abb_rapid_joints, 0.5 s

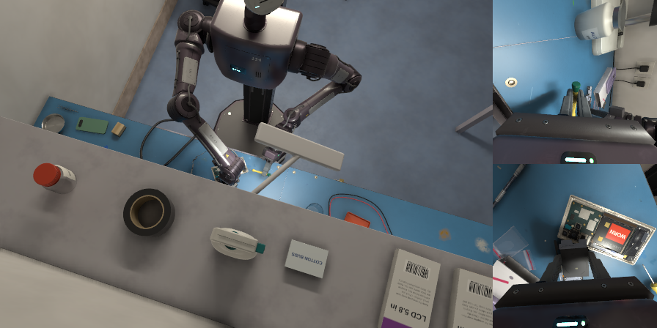R joints 86 -9 -126 60 -63 12 -79, 492 18 23, -2 -11 -99, -88 47 -4, 52. L joints -33 35 -27 125 23 -33 98, 401 171 60, 79 -11 -61, 57 -25 78, 8. Torso joints 747. Base. Camera 781 200 1459, -27 -8 -96, -30 95 0
T_ROB_R: MoveAbsJ [85.5,-9.1,-126.1,59.7,-63.1,12.1,-79.3], vmax, fine, tool0;
T_ROB_R: g_MoveTo 51.9;
T_ROB_L: MoveAbsJ [-32.9,34.9,-26.6,124.8,22.6,-32.9,98.1], vmax, fine, tool0;
T_ROB_L: g_MoveTo 7.6;
Set_torso [746.8];
Set_base [0.0,0.0,0.0];

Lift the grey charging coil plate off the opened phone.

T_ROB_R: MoveAbsJ [84.7,-9.1,-126.3,59.0,-62.3,12.2,-79.8], vmax, fine, tool0;
T_ROB_R: g_MoveTo 50.0;
T_ROB_L: g_MoveTo 0.0;
Set_base [0.0,0.1,0.0];
